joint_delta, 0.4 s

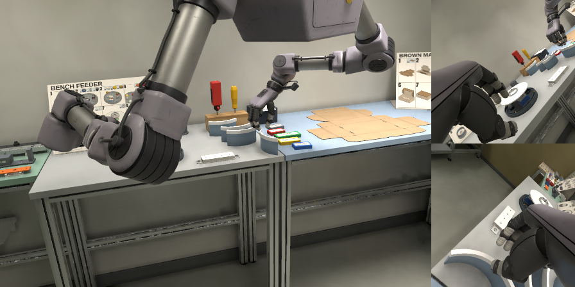R joints -22 45 118 69 -62 -52, 326 -338 103, 1 0 -100, 45 89 0, 23, tips 15 28 124, 22 66 125, 5 66 125, -11 40 66, -27 38 59. L joints -7 34 109 96 -60 -67, 431 220 176, 25 -50 -83, -36 74 -56, 40, tips 15 -20 124, 23 -75 125, 5 -74 125, -11 -40 66, -27 -37 59. Torso joints 623. Base. Camera -403 731 503, 63 -70 -34, -75 -66 -6

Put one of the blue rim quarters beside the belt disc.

R515450458479483456498t500503500i500500500m500499500r500500500l500501500 L500499501498500501499t500500500i500500500m500500500r500500500l500499500 B500500500
